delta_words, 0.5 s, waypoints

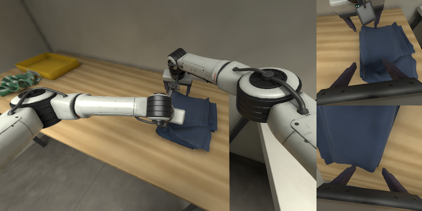R 108 439 549, 13 92 38, -96 2 29, 100. L 49 435 358, 18 82 55, 96 -1 -29, 100. Base. Head 6 45. Camera 1316, 0 70 71, 100 0 0

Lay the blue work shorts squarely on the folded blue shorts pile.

R right 9 up 76 near 37 tipaway 0 L left 21 up 76 near 14 tipnear 1 cw 4 tipleft 1 B500500500
